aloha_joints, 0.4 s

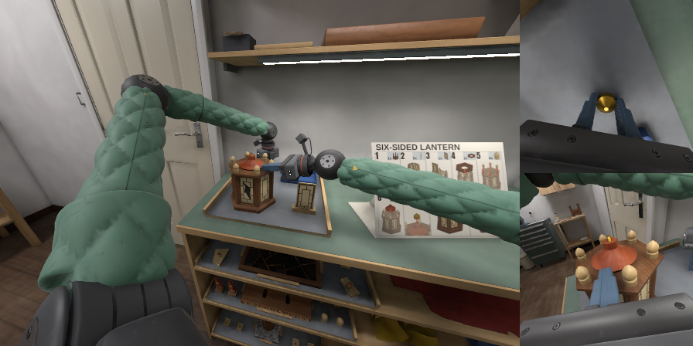R joints 92 5 -87 102 -55 19 -34, 529 445 176, -30 92 -23, 95 31 0, 0. L joints -35 123 17 91 118 -69 87, 752 638 29, 0 0 -100, 97 -24 0, 29. Torso joints 458. Base. Camera 125 71 419, 64 64 -43, 71 -71 0
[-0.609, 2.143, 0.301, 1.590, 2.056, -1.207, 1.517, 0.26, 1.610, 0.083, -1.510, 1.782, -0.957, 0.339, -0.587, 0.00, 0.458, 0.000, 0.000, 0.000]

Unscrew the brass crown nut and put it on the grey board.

[-0.611, 2.143, 0.298, 1.594, 2.049, -1.197, 1.522, 0.38, 1.620, 0.080, -1.526, 1.777, -0.959, 0.350, -0.580, 0.00, 0.458, 0.000, 0.000, 0.000]
